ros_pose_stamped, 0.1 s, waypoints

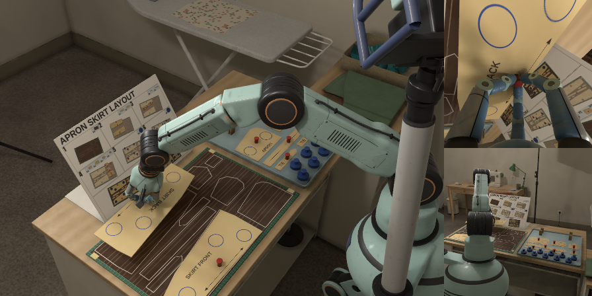R 605 312 98, 33 -2 -94, 94 2 33, 11, tips 0 -12 146, 12 7 146, -13 7 146. Base. Camera -141 919 1126, 45 -60 -67, -80 -60 0
pose: {position: {x: 0.6048, y: 0.3123, z: 0.0981}, orientation: {x: 0.691, y: 0.703, z: 0.113, w: 0.126}}
gripper: {position: 0.0108}
thumb: {thumb_x: 0.0000, thumb_y: -0.0117, thumb_z: 0.1464}
index: {index_x: 0.0120, index_y: 0.0065, index_z: 0.1457}
middle: {middle_x: -0.0128, middle_y: 0.0074, middle_z: 0.1459}
base: {forward: 0.0000, left: 0.0000, turn_left: 0.000}

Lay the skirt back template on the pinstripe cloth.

pose: {position: {x: 0.6044, y: 0.3169, z: 0.0693}, orientation: {x: 0.695, y: 0.701, z: 0.107, w: 0.120}}
gripper: {position: 0.0000}
thumb: {thumb_x: 0.0000, thumb_y: 0.0034, thumb_z: 0.1383}
index: {index_x: -0.0062, index_y: -0.0037, index_z: 0.1338}
middle: {middle_x: 0.0055, middle_y: -0.0040, middle_z: 0.1338}
base: {forward: -0.0001, left: 0.0003, turn_left: 0.000}
